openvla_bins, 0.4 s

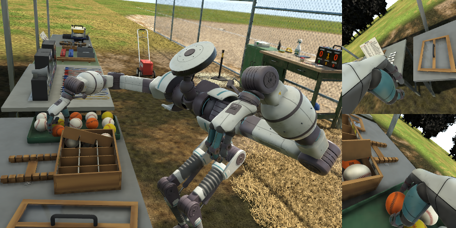R -612 78 1588, -10 93 35, -65 21 -73, 45, tips 21 12 153, 22 100 154, 9 55 92. L 149 119 888, -8 93 35, 71 -19 68, 15, tips 21 -40 153, 34 -75 155, 9 -76 155. Base. Camera 756, 10 -93 -36

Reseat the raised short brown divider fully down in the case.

128 128 128 128 128 128 60 128 134 127 128 123 127 128 128 124 128 128 128 128 128 128 31 128 128 128 128 128 128 128 128 128 128 128 128
